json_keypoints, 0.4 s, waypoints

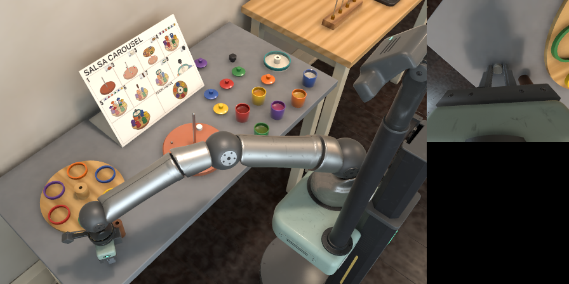R 398 614 15, 0 0 -100, 87 -50 0, 24. Base. Camera -180 816 1203, 42 -47 -78, -74 -67 0
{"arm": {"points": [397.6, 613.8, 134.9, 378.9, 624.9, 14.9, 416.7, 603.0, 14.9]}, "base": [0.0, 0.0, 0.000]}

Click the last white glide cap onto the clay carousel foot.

{"arm": {"points": [398.1, 612.5, 144.9, 389.4, 618.4, 24.9, 407.1, 608.1, 24.9]}, "base": [0.0, -0.4, 0.000]}
